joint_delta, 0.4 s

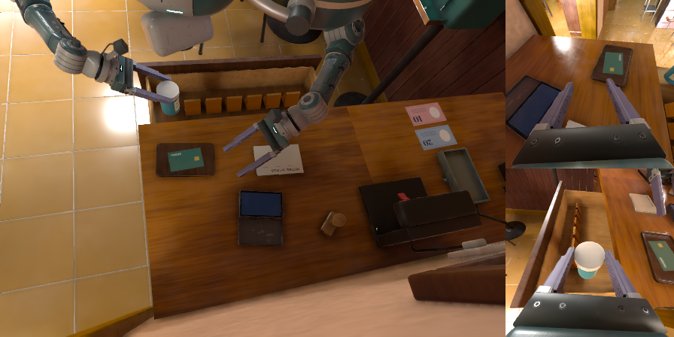R joints 13 44 -46 119 -90 65 -68, 164 -6 939, -28 79 -55, 94 33 0, 58. L joints -29 56 9 114 99 -41 122, 319 221 953, 55 -63 -55, -75 -66 0, 64. Torso joints 629. Camera 630 211 1667, -39 7 -92, -21 96 17

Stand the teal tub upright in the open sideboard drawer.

R461432455334476455352494 L500500500500501500499500
